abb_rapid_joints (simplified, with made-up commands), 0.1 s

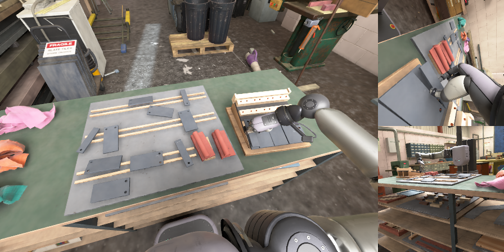R joints 99 105 83 113 -58 -69 -88, 372 -337 892, 32 -4 -95, 11 99 -1, 12, tips 15 24 104, 12 58 105, 5 38 53, -8 36 47. Torso joints 687. Base. Head -14 53. Camera 122 -21 1352, 59 -15 -80, -25 -97 0
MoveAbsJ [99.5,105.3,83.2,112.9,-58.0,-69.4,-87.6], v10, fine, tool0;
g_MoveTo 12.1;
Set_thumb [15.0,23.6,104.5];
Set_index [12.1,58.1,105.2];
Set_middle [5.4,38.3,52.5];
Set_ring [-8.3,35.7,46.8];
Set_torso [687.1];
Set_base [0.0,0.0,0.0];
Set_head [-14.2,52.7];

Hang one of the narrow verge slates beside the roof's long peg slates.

g_MoveTo 0.0;
Set_thumb [15.0,38.1,100.5];
Set_index [14.2,43.5,101.2];
Set_middle [5.4,37.9,52.9];
Set_ring [-8.3,35.3,47.1];
Set_base [0.0,0.1,0.0];
